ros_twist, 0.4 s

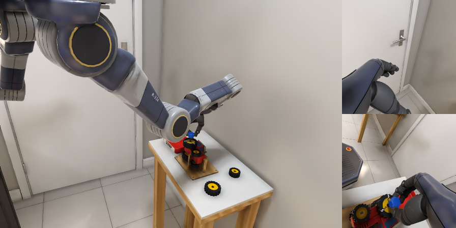R 535 -104 144, 0 0 -100, -39 92 0, 14, tips 14 32 124, 24 63 126, 6 59 124, -10 43 56, -22 42 51. L 307 420 435, 55 -35 -76, -58 -81 -5, 96, tips 15 12 123, 21 -106 124, 4 -106 125, -13 -107 122, -28 -104 102. Base. Camera -68 -589 579, 64 64 -42, 73 -68 5

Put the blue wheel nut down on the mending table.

right_twist: {linear: {x: 0.000, y: -0.110, z: -0.003}, angular: {x: 0.01, y: 0.00, z: -0.44}}
right_gripper: {position: 0.000}
right_thumb: {thumb_x: 0.002, thumb_y: -0.003, thumb_z: 0.001}
right_index: {index_x: 0.000, index_y: 0.000, index_z: 0.000}
right_middle: {middle_x: 0.000, middle_y: 0.000, middle_z: 0.000}
right_ring: {ring_x: 0.000, ring_y: 0.000, ring_z: 0.000}
right_little: {little_x: 0.000, little_y: 0.000, little_z: 0.000}
left_twist: {linear: {x: 0.000, y: 0.000, z: 0.000}, angular: {x: 0.00, y: 0.00, z: 0.00}}
left_gripper: {position: 0.096}
left_thumb: {thumb_x: 0.000, thumb_y: 0.000, thumb_z: 0.000}
left_index: {index_x: 0.000, index_y: 0.000, index_z: 0.000}
left_middle: {middle_x: 0.000, middle_y: 0.000, middle_z: 0.000}
left_ring: {ring_x: 0.000, ring_y: 0.000, ring_z: 0.000}
left_little: {little_x: 0.000, little_y: 0.000, little_z: 0.000}
cmd_vel: {linear: {x: 0.000, y: 0.000}, angular: {z: 0.000}}
